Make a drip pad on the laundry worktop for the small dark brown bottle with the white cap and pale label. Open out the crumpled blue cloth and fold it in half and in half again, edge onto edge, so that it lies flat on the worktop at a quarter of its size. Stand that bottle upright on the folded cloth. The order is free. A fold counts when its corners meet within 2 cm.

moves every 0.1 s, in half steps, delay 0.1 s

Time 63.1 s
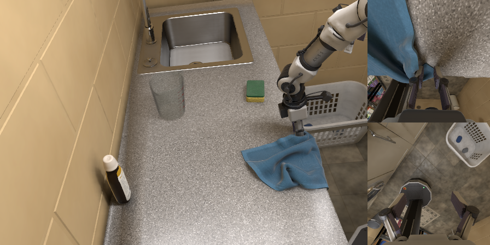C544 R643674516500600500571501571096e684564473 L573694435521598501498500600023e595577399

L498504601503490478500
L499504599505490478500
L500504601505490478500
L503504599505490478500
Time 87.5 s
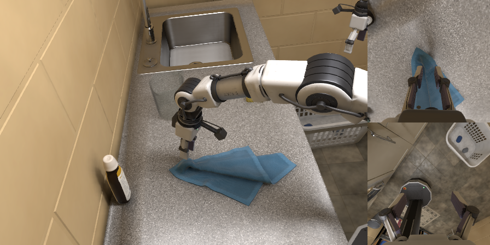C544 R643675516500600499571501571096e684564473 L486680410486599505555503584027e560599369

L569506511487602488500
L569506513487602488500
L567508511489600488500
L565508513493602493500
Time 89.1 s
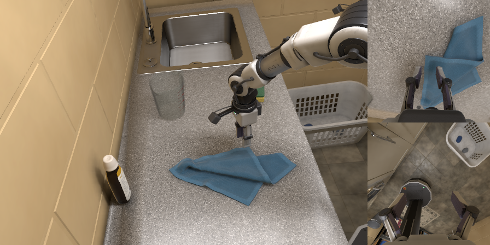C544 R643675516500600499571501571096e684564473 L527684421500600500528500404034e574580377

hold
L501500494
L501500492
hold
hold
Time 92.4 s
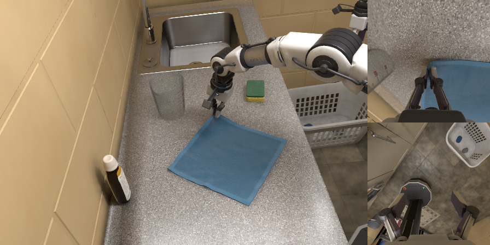C544 R643675517500600499571501571096e684564473 L509686456483598511582520447005e574603398

hold
hold
hold
L518478484
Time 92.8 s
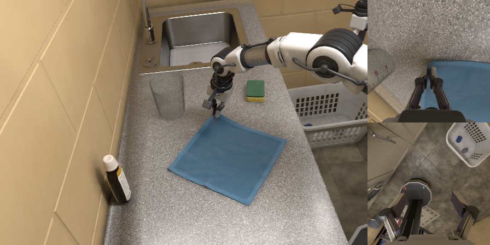C544 R643675516500600499571501571096e684564473 L509686456483598511582520447005e574603398

L538450473
L560428462500500500500
L571430453498500498500
L578440446
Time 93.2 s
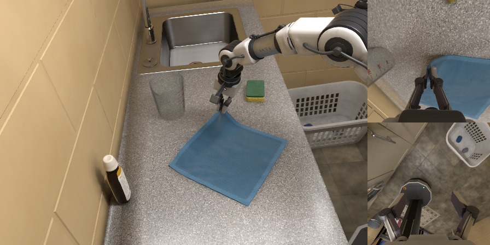C544 R643675516500600499571501571096e684564473 L516677451482598512582521447005e578591395

L583454441497502495500
L587472437
L589486435497500495500
L578496444497500495500
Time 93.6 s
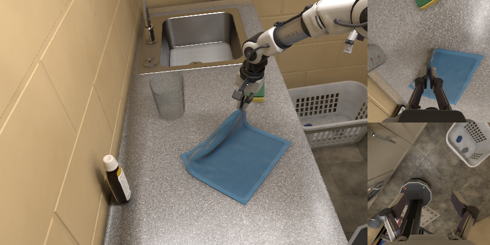C544 R643675516500600499571501571096e684564473 L532669441484598511582520446005e588573387

L561500454
L534504472
hold
L501502494
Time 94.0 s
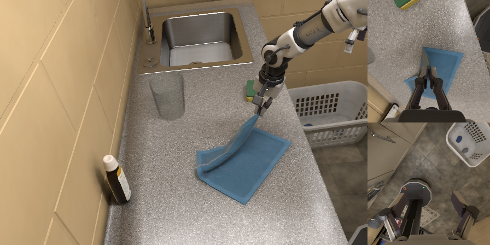C544 R643674516500600499571501571096e684564473 L542669434485598510582518446005e594565382

hold
hold
hold
L524510487505506507500
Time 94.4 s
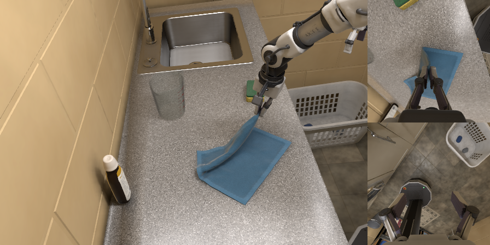C544 R643675516500600499571501571096e684564473 L542669434486598510582517446005e594565382

L543522478510512514500
L552530471514516518500
L540528471512514516500
L523520479507508509500
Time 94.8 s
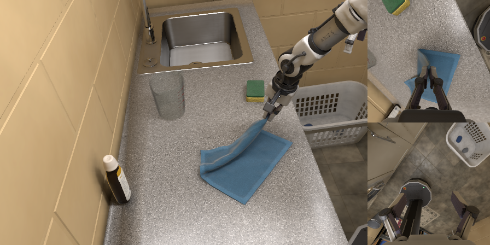C544 R643675516500600499571501571096e684564473 L550673431478596517576528441005e598561381

hold
hold
hold
hold
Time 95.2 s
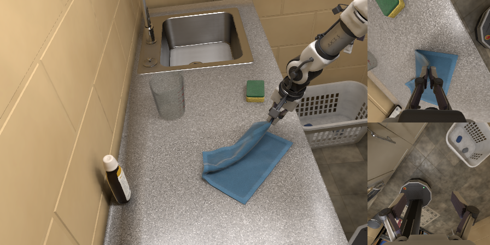C544 R643675516500600499571501571096e684564473 L551674430476595519574531440005e599560381

hold
L499502494
L497502494
hold
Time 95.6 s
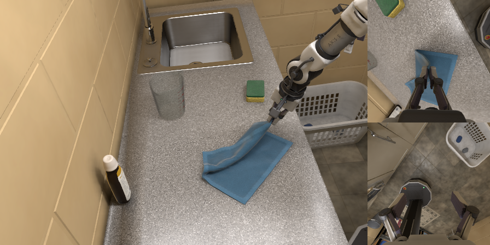C544 R643675516500600499571501571096e684564473 L552674430476595519574531440005e599560381

hold
hold
L510500487488504486500
L519500482477506473500
L518500486479506475500
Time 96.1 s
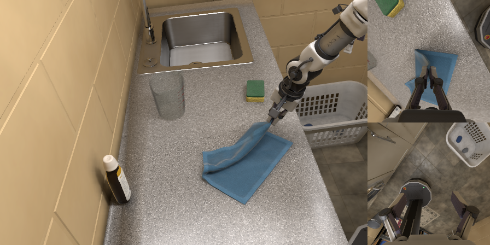C544 R643675516500600499571501571096e684564473 L552674429478596518574528439005e599561381

hold
hold
hold
hold
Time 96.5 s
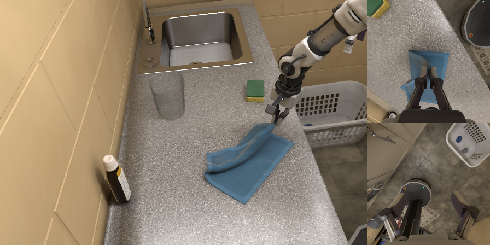C544 R643675516500600499571501571096e684564473 L554674428489599509575514435005e598562382

hold
hold
L507532493
L517560490500502498500
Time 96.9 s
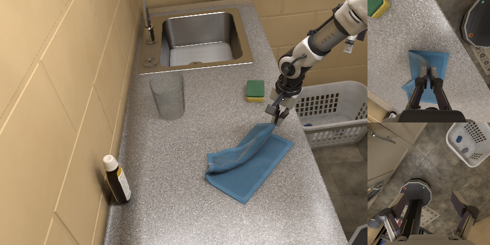C544 R643675516500600499571501571096e684564473 L554674428489599509575514435005e598562382

L524576485
L526566483
L527554479
L525542479500500502513
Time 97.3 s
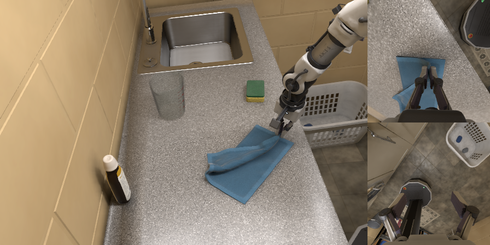C544 R643675517500600499571501571096e684564473 L559687426490599509574514434005e595567387

L514524484
hold
hold
L499496496500500498505
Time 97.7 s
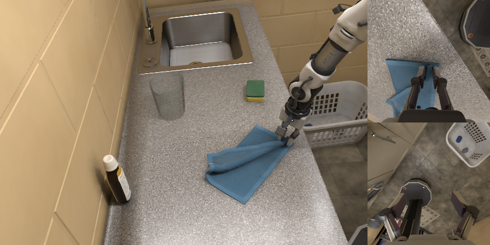C544 R643675516500600499571501571096e684564473 L561692424489599509574514434018e595568389

L499468492500502498500
L493438489500508500503
L469422490498522500500
L438430494494538497500
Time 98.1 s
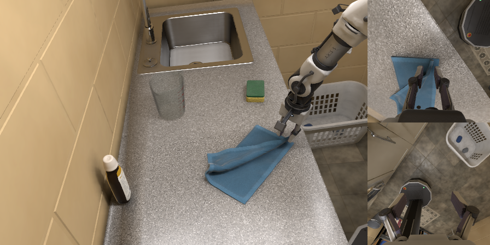C544 R643675516500600499571501571096e684564473 L561684423490599509572514432026e596565386

L406460497492546497500
L389490497492548497504
L383510498492548499500
L385514499492548499500
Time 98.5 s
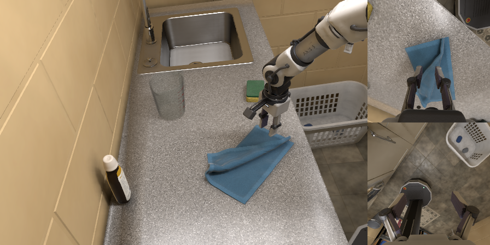C544 R643675516500600499571501571096e684564473 L543677423495600508549509413030e588566376

L389514499492546499500
L387512497492546499504
L385514497494548499500
L389514497494546499500
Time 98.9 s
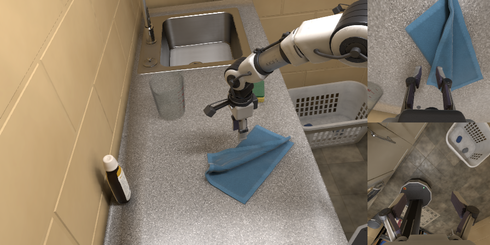C544 R643675516499600499571501571096e684564473 L522679424499600503521504402034e575579376

L405514499494540499500
L428510498496530501500
L460508497498518502500
L484504496
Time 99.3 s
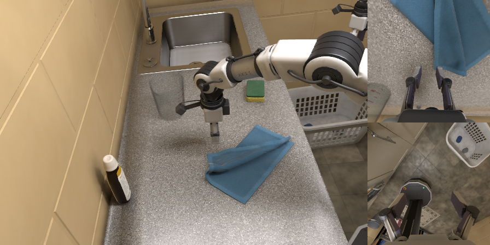C544 R643675516500600499571501571096e684564473 L505681424501600500497500400034e566595380

L501502496500502502500
hold
hold
L497532477500490500500
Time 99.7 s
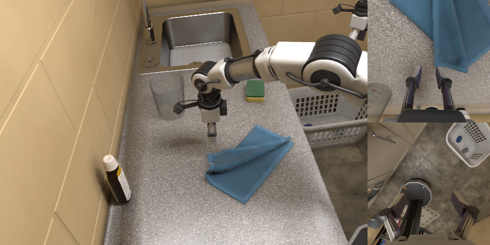C544 R643675516500600499571501571096e684564473 L504681424500600500495500400034e566597380

L493558459500482500500
L492570453500480500500
L493554463502484500500
L497542477
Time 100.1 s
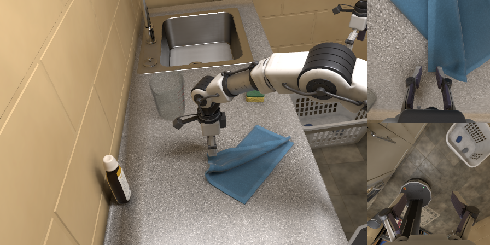C544 R643675516500600499571501571096e684564473 L503690418500600500505500400034e563600378

L502532488
L503518494
L503510492500500502484
L502510486500500500500
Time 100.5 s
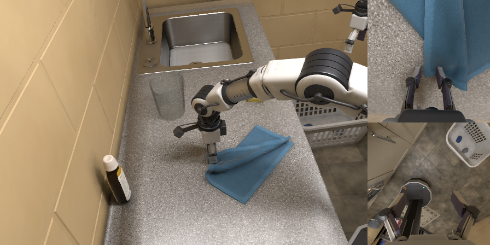C544 R643675516500600499571501571096e684564473 L502695417500600500507500400034e562602377

L502510482500500500473
L501510480
L502508482
L502508482
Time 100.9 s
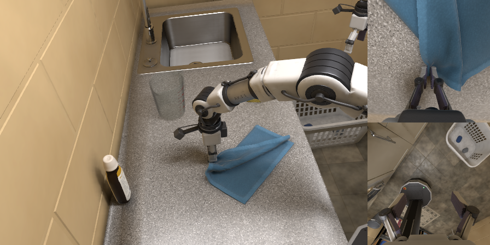C544 R643675516500600499571501571096e684564473 L503695415500600500507500400006e562601376

L502502484502498500500
L505476480510484503500
L509446475519468509500
L515422464526454514500
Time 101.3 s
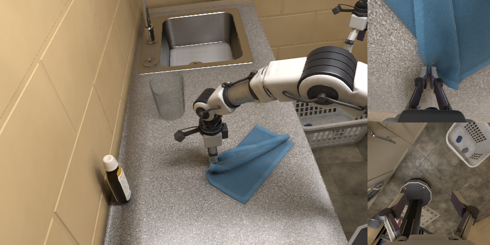C544 R643675517500600499571501571096e684564473 L503693412498600504513504401006e561599373

L525418451528450514500
L531432438528450514500
L533450432529452512500
L531476438523460509500
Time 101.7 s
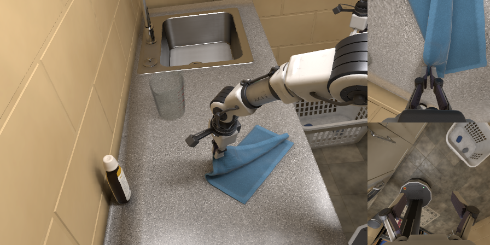C544 R644674516500600499571501571096e684564473 L508678404484597520542525413005e566581352

L528494445517468506500
L525504451513472506500
L525506453513474506500
L529508447517470508500
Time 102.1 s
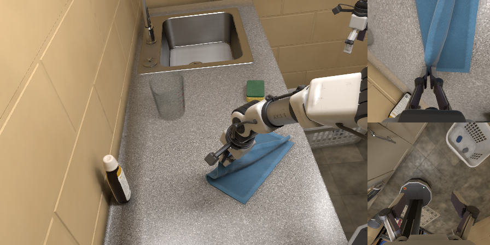C544 R643675516500600499571501571096e684564473 L512676395474593527557538427005e568578331

L530510444517470508500
L524508457513478506500
L511504477506490503500
hold
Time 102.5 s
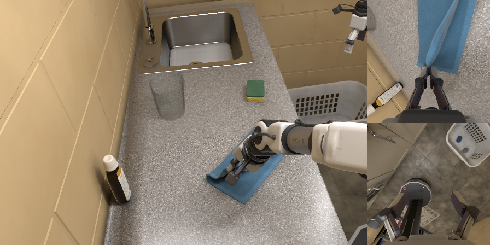C544 R643674516500600499571501571096e684564473 L517677387465588532566547441005e568584311

hold
hold
hold
hold
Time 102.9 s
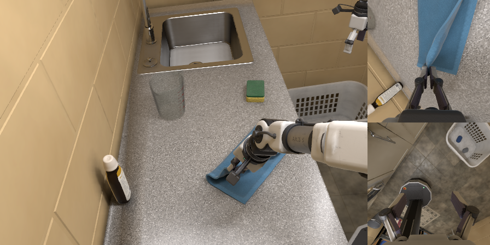C544 R643675517500600499571501571096e684564473 L517677387465588531566547441005e568584311

L501492476
L501484466
L502484468
hold
